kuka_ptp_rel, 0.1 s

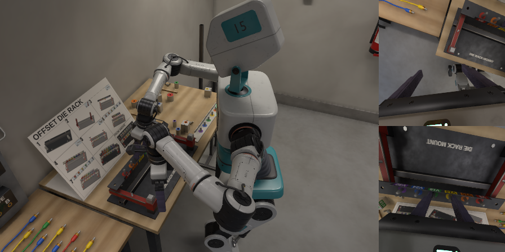R joints 104 2 -99 84 -88 84 -79, 476 46 100, 21 -5 -98, 33 94 2, 61. L joints 145 74 -123 122 -68 100 -127, 336 335 193, 0 0 -100, 11 -99 0, 128. Torso joints 311. Base. Camera 197 963 1004, 5 -77 -63, -100 -6 -1

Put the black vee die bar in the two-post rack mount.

R: PTP_REL {A1 -0.16, A2 -0.11, A3 -0.13, A4 0.01, A5 -0.15, A6 -0.15, A7 0.13}
R: GRIP(51.5)
